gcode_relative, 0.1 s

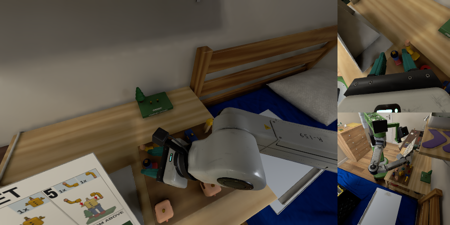R 572 299 105, -10 71 -69, 99 13 0, 44. Base. Head 20 53. Camera 512 220 453, 57 21 -80, 34 -94 0

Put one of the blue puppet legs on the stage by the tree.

G91 G1 X-0.6 Y2.9 Z-8.2 A0.0 B0.0 C0.2 S44.3
